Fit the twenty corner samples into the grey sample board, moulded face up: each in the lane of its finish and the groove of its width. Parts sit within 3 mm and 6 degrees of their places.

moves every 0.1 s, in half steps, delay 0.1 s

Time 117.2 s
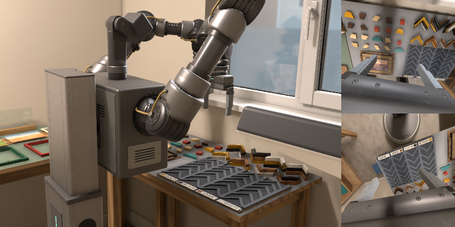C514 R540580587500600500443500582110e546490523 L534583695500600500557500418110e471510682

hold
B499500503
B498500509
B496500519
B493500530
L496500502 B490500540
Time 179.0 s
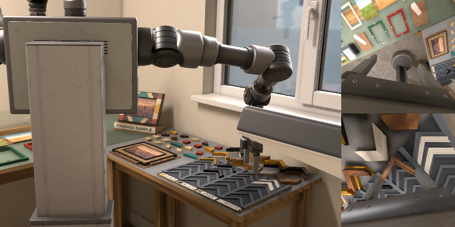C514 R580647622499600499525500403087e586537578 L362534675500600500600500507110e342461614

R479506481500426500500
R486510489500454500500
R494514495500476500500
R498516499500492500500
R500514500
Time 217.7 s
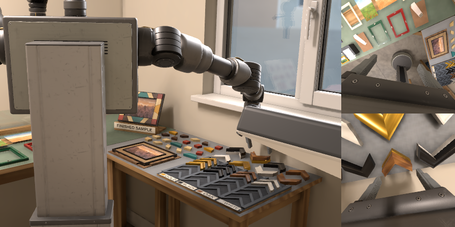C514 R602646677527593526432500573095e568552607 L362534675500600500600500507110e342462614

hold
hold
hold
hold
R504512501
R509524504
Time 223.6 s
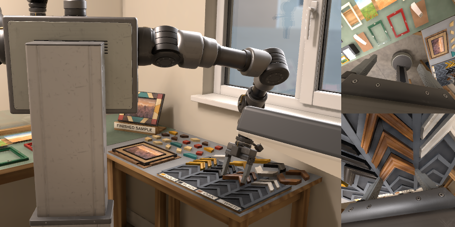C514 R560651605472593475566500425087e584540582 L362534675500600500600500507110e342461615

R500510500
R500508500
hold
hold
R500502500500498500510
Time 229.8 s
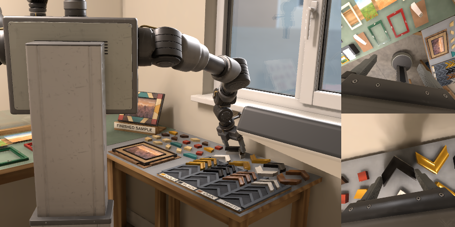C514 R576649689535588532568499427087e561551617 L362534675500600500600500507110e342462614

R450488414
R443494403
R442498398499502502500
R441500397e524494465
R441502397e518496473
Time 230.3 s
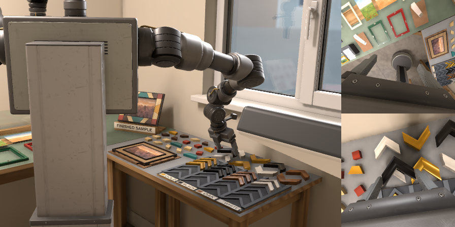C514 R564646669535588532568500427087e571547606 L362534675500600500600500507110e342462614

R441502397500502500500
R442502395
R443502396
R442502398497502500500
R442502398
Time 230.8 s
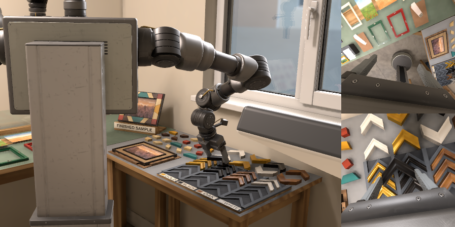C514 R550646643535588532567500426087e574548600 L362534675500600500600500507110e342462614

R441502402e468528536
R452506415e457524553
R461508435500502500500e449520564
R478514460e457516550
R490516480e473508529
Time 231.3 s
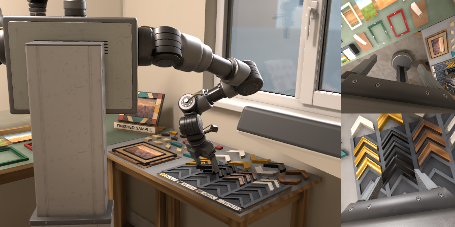C514 R538646621535589531566500425087e567554608 L362535675500600500600500507110e342462614

R499516494e486500515
R500514497e495500506
R500510500e499498502
R500508500e502500497
hold
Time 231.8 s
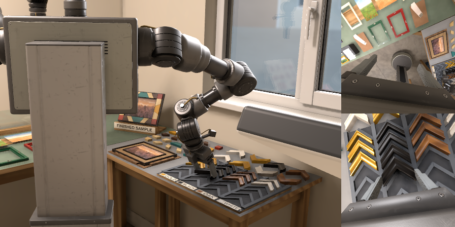C514 R536650619535589530566500425087e563555612 L362534675500600500600500507110e342462614

hold
hold
R498502499
R498504499
R497508500
R500510500
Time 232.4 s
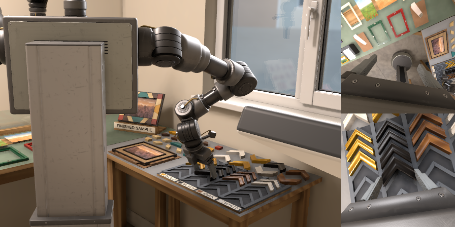C514 R536651619535589530566500425087e563555612 L362534675500600500600500507110e342462614

R500510500
R500506500
R500504500
hold
hold
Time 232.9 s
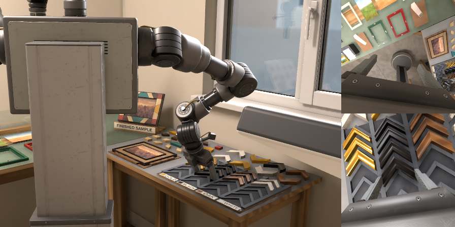C514 R536653619535588531566500425087e563556611 L362534675500600500600500507110e342462614

hold
hold
R498502499500500500510
R498502499500500500508
hold
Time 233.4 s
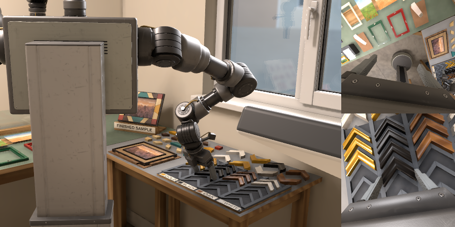C514 R536653619536588530566499425087e563556611 L362534675500600500600500507110e342462614

hold
R500498500
hold
hold
hold
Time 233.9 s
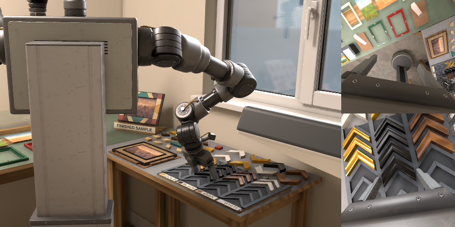C514 R536653619535588530566499425095e563556611 L362534675500600500600500507110e342462614

R500492500
R500482500
R504476501499504502500
R513478500499514502500e502476514
R536482500496538505500e512460507
R557488501494560508500e527452488
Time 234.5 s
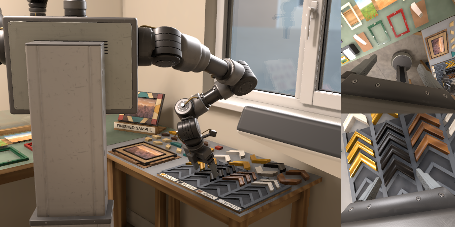C514 R537649619536589529563500422095e563553612 L362534675500600500600500507110e342462614

R580492501496586512500
R594496502496602515500
R603500501499610517500
R602500502501610518500
R603500501505610516500
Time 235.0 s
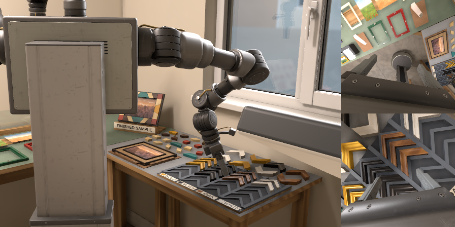C514 R556648619536593498496500400095e574542603 L362534675500600500600500507110e342462614

R602498502508612516500
R603498501512610514500
R603498501516612512500
R603500501516610509500
R603500501518610506500
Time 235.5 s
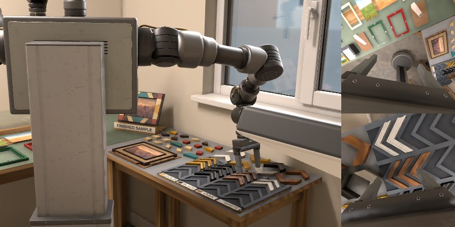C514 R582647620512598482416500446095e582537589 L362534675500600500600500507110e342462614

R603500503519610502500
R604498502517610498500
R599500502516606495500
R593502500516600492500
R576504500512582491500
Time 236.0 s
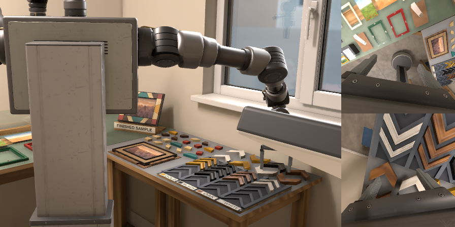C514 R607647621497600493407500536095e583539584 L362534675500600500600500507110e342462614

R554508501508560493500
R529510502505532496500
R513512500502514497500
R503510500
R500508500e498500509
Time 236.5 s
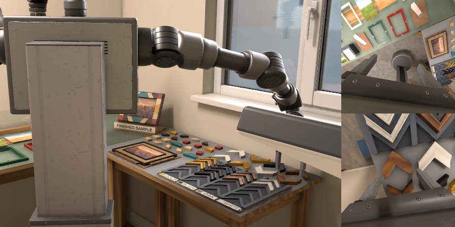C514 R619649621500600501432499574095e582543584 L362534675500600500600500507110e342462614

hold
hold
hold
R498512499500500500500
R500524497
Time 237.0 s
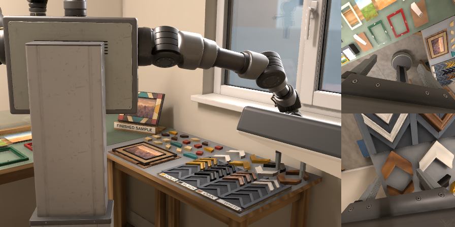C514 R619651621500600501433500574095e582543585 L362534675500600500600500507110e342462614

R500528497
R500522500
R500514500
hold
hold
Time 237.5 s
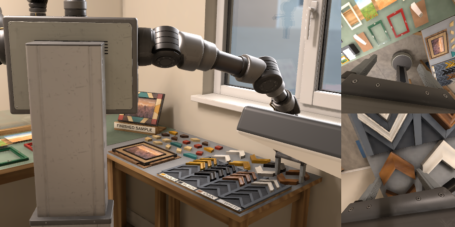C514 R619656620500600500433500574095e580547588 L362534675500600500600500507110e342462614

hold
R500498500500500500460
R500500500500500500460
R500500500500500500460
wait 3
R499498502500500500460
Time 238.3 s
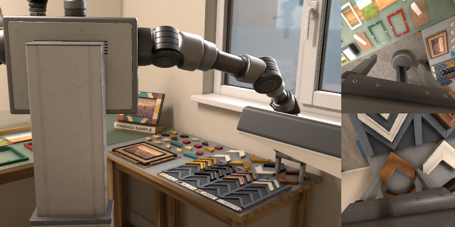C514 R619656620500600500433500574088e580548588 L362534675500600500600500507110e342462614

R500500500500500500490
R500500500500500500490
R498500499500500500490
hold
hold
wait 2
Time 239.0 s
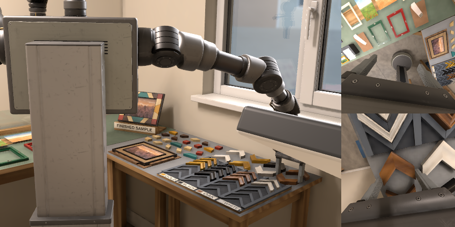C514 R619656621500600500433500574087e580548587 L362534675500600500600500507110e342462614

hold
R502488501
R502476501
R500466500500496500500
R491464496500486500500
R470468490500464500500
R450476480500440500500
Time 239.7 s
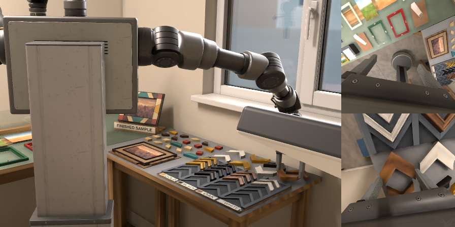C514 R619651621500600501430500571087e582543585 L362534675500600500600500507110e342462614

R428486473499418502500
R416492466499402502500
R405496463499394502500
R405498463500392500500
R404500462500392503500
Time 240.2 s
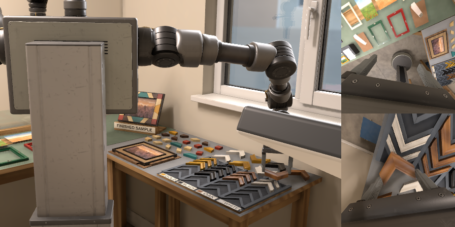C514 R602647614500600500400500510087e587533573 L362534675500600500600500507110e342462614

R404500462499392502500
R405500463499392502500
R405500463500392500500
R408500462499392502500
R407500464499392502500
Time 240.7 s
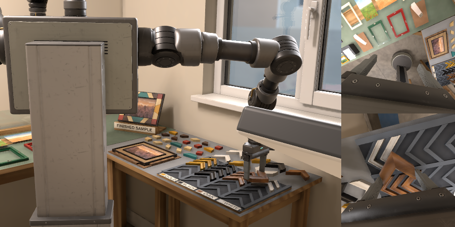C514 R579647604500600500433500426087e588529567 L362534675500600500600500507110e342462614

R405500463499392502500
R405500463500392500500
R405500463500392500500
R410500464499396502500
R423504469499412502500
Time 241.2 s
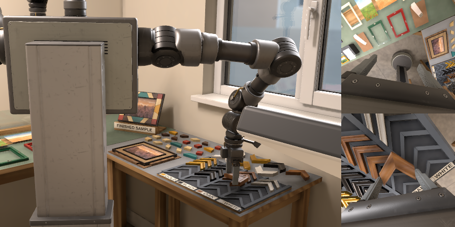C514 R556647595500600500519500402087e588531568 L362534675500600500600500507110e342462614

R440508477499430502500e494520531
R461512485500456500500e495516526
R482512494500478500500
R494516495
R500514500
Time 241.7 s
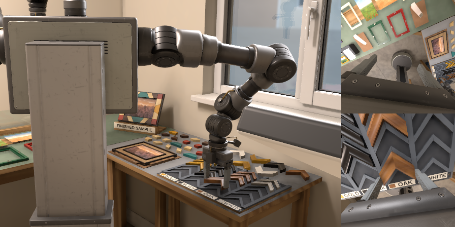C514 R542649590500600499565499424087e586536574 L362534675500600500600500507110e342461614

R500510500
R501506498
hold
R500502500
hold
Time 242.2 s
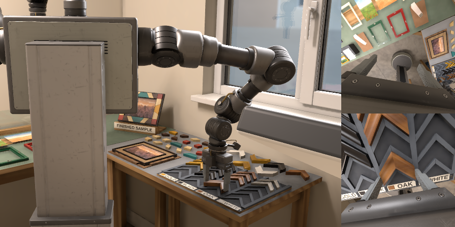C514 R542651589499600499566499425087e586538575 L362534675500600500600500507110e342461614

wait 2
R498500499
R498502499
R498506499500498500500
R500510500
R500510500
R500508500
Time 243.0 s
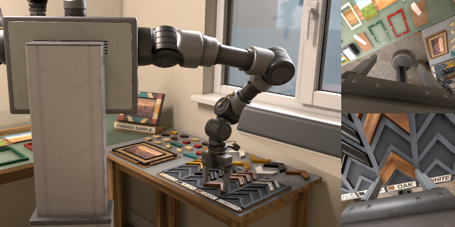C514 R542653589499600499566499425087e586539575 L362534675500600500600500507110e342461614

hold
hold
R498500499
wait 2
R500500500500500500510
R500500500500500500508
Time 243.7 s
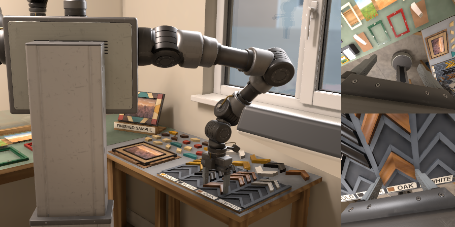C514 R542654589499600499566499425087e586539576 L362534675500600500600500507110e342461614

hold
hold
hold
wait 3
R500492500
R500482500500502500500
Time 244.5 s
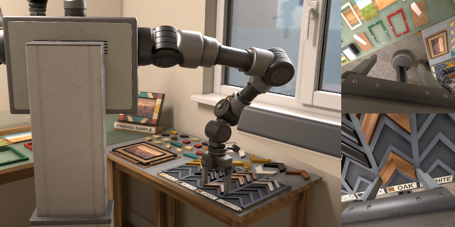C514 R542654589499600499566499425095e586539576 L362534675500600500600500507110e342461614

R503476502500506500500
R510478507500514500500
R524482521500536500500
R539488535500560500500
R558494549500584500500
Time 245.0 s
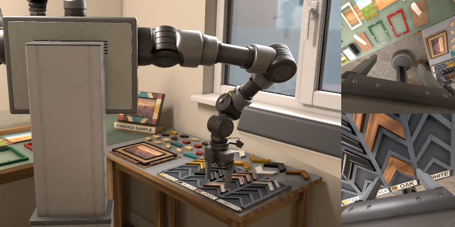C514 R545649592499600499553500415095e587536573 L362534675500600500600500507110e342461614

R569498558501602498500
R575498563501610498500
R574498564500612500500
R574498564500612500500
R573500563500612500500
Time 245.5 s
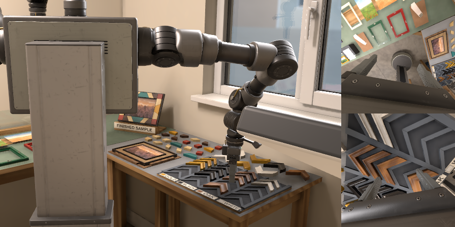C514 R562648607499600500469499405095e587533572 L362534675500600500600500507110e342461614

R574500564501612498500
R574500564501612498500
R574500564500612500500
R574500564500612500500e488514539
R574500564500612500500e485516549
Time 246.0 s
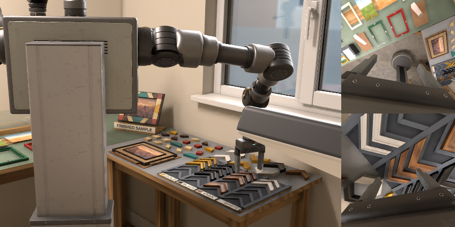C514 R580648622499600500404499471095e586535577 L362534675500600500600500507110e342461614

R573498563500610497500
R571500559498608499500
R567500557501602498500
R556504545501582498500
R542506534501560498500
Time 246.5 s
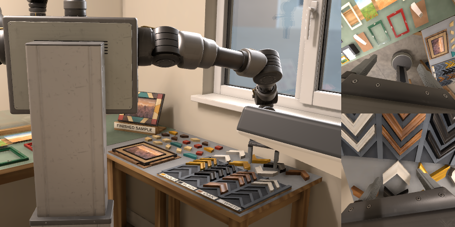C514 R597649637500600500418499557095e581541590 L362534675500600500600500507110e342462614

R523508520500534500500
R510506507
R503506500
R501504498500500497500
hold
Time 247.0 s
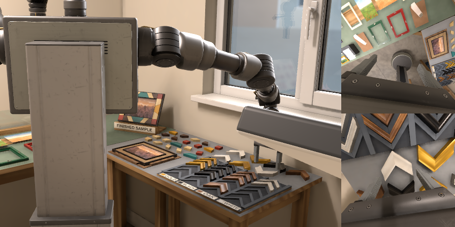C514 R602650641500600500432499573095e577546596 L362534675500600500600500507110e342462614

R499500502500500500500
hold
hold
hold
R498512499
R500524497
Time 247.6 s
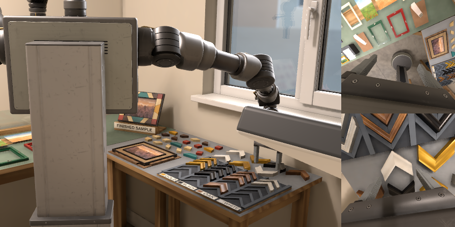C514 R602650641500600500432500573095e577546596 L362534675500600500600500507110e342462614

R500530497
R503524500
R499514502
R500504500
hold
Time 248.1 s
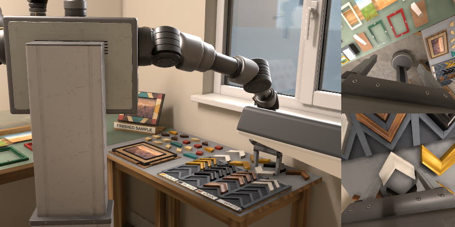C514 R602656641500600500432500573095e574550598 L362534675500600500600500507110e342462614

hold
hold
R500500500500500500460
R500500500500500500460
R500500500500500500460
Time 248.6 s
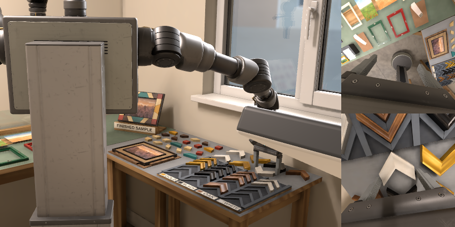C514 R602656641500600500432500573094e574550598 L362534675500600500600500507110e342462614

R498498499500500500490
R498498499500500500490
R500500500500500500490
hold
hold
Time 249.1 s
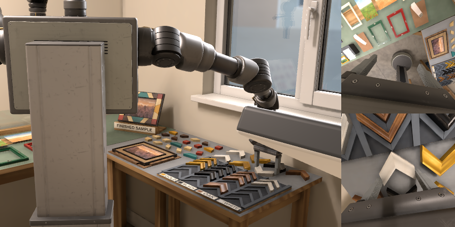C514 R602656641500600500432500573087e575550598 L362534675500600500600500507110e342462614

hold
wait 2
R502488501
R502476501
R501464498500496500500
R494464491500486500500
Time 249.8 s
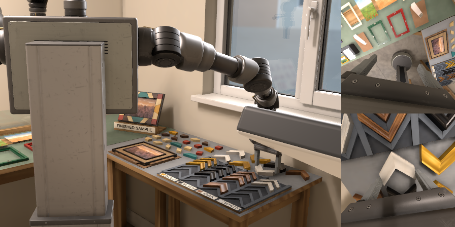C514 R602654641500600500432500573087e575549597 L362534675500600500600500507110e342462614

R483470472500464500500
R472476454500442500500
R461484435500418500500
R452492421499402502500
R449498416499394502500
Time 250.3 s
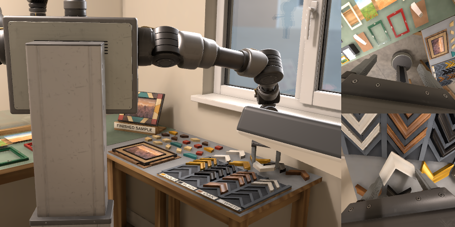C514 R597647633501600500410500544087e582540586 L362534675500600500600500507110e342462614

R446500413499392502500
R446500413499392502500
R447500414499394502500
R447500412499392502500
R447498412499390502500
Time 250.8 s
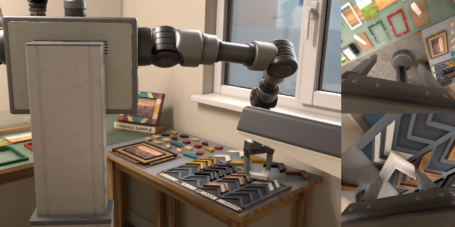C514 R585647612500600500410500456087e588532571 L362534675500600500600500507110e342462614

R446498413500390500500
R447500414500390500500
R447500414500392500500
R448500413499390502500e503484467 Le500500500
R449500416499392502500
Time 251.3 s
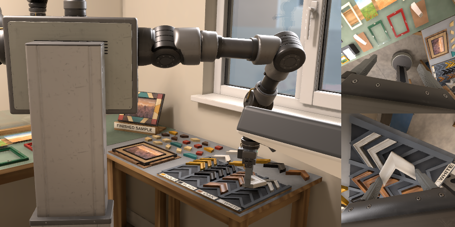C514 R572647591500600500482500402087e589525561 L362534675500600500600500507110e342462614

R450500421499398502500
R457504427499412502500
R465506443500430500500
R478510466500456500500
R488514483500476500500
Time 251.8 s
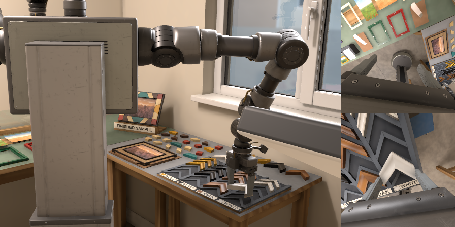C514 R561648572500600499558500418087e589523557 L362534675500600500600500507110e342462614

R496516495
R501514498
R502510501
R500506500
hold
